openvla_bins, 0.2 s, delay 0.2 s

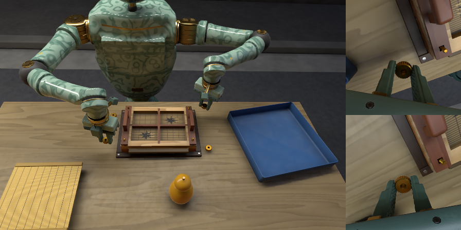R -251 92 852, -5 65 76, 98 19 -10, 25. L 139 -42 994, -6 65 76, -83 -46 32, 26. Base. Camera 800, 5 -65 -76

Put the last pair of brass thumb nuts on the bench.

126 139 140 125 174 179 28 129 139 140 124 170 176 27 128 128 128
